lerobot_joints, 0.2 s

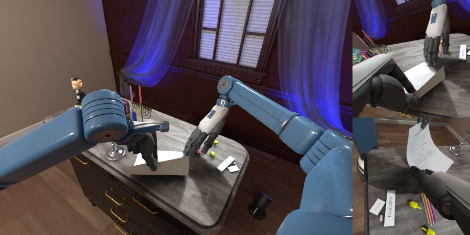R joints 55 55 -52 73 94 -104 -75, 653 -524 30, -28 -28 -92, -12 96 -25, 42, tips 79 148 106, 38 204 137, 6 218 145, -25 206 138, -57 175 121. L joints 55 4 -68 116 30 -102 76, 537 -230 130, -11 -18 -98, -97 24 6, 0, tips 23 -57 177, 23 -75 179, 9 -64 89, -14 -61 80, -31 -59 72. Torso joints 398. Camera 129 -208 567, 82 -19 -54, -20 -98 3
{"right_j1.pos": 54.9, "right_j2.pos": 55.1, "right_j3.pos": -52.2, "right_j4.pos": 72.9, "right_j5.pos": 93.9, "right_j6.pos": -103.9, "right_j7.pos": -74.8, "right_grip.pos": 31, "right_thumb_x.pos": 79.1, "right_thumb_y.pos": 147.6, "right_thumb_z.pos": 105.7, "right_index_x.pos": 38.1, "right_index_y.pos": 203.7, "right_index_z.pos": 137.4, "right_middle_x.pos": 6.2, "right_middle_y.pos": 217.8, "right_middle_z.pos": 144.6, "right_ring_x.pos": -25.1, "right_ring_y.pos": 205.6, "right_ring_z.pos": 138.0, "right_little_x.pos": -56.6, "right_little_y.pos": 174.6, "right_little_z.pos": 120.9, "left_j1.pos": 55.3, "left_j2.pos": 4.1, "left_j3.pos": -68.4, "left_j4.pos": 115.8, "left_j5.pos": 29.8, "left_j6.pos": -101.6, "left_j7.pos": 76.0, "left_grip.pos": 0, "left_thumb_x.pos": 22.6, "left_thumb_y.pos": -56.8, "left_thumb_z.pos": 177.4, "left_index_x.pos": 23.2, "left_index_y.pos": -74.8, "left_index_z.pos": 178.9, "left_middle_x.pos": 9.2, "left_middle_y.pos": -64.1, "left_middle_z.pos": 88.9, "left_ring_x.pos": -14.1, "left_ring_y.pos": -60.7, "left_ring_z.pos": 79.6, "left_little_x.pos": -31.2, "left_little_y.pos": -59.4, "left_little_z.pos": 72.4, "t1.pos": 397.9}

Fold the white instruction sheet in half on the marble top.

{"right_j1.pos": 55.2, "right_j2.pos": 55.0, "right_j3.pos": -53.0, "right_j4.pos": 73.4, "right_j5.pos": 92.3, "right_j6.pos": -104.2, "right_j7.pos": -73.9, "right_grip.pos": 30, "right_thumb_x.pos": 79.4, "right_thumb_y.pos": 147.5, "right_thumb_z.pos": 105.7, "right_index_x.pos": 38.2, "right_index_y.pos": 203.4, "right_index_z.pos": 137.3, "right_middle_x.pos": 5.1, "right_middle_y.pos": 216.0, "right_middle_z.pos": 147.0, "right_ring_x.pos": -25.3, "right_ring_y.pos": 202.8, "right_ring_z.pos": 141.9, "right_little_x.pos": -56.6, "right_little_y.pos": 174.7, "right_little_z.pos": 120.8, "left_j1.pos": 61.3, "left_j2.pos": 3.7, "left_j3.pos": -67.9, "left_j4.pos": 107.4, "left_j5.pos": 43.5, "left_j6.pos": -99.4, "left_j7.pos": 76.6, "left_grip.pos": 0, "left_thumb_x.pos": 24.6, "left_thumb_y.pos": -87.8, "left_thumb_z.pos": 164.5, "left_index_x.pos": 29.6, "left_index_y.pos": -43.6, "left_index_z.pos": 165.5, "left_middle_x.pos": 9.2, "left_middle_y.pos": -63.8, "left_middle_z.pos": 89.3, "left_ring_x.pos": -14.3, "left_ring_y.pos": -61.1, "left_ring_z.pos": 79.3, "left_little_x.pos": -30.3, "left_little_y.pos": -58.7, "left_little_z.pos": 72.7, "t1.pos": 397.1}
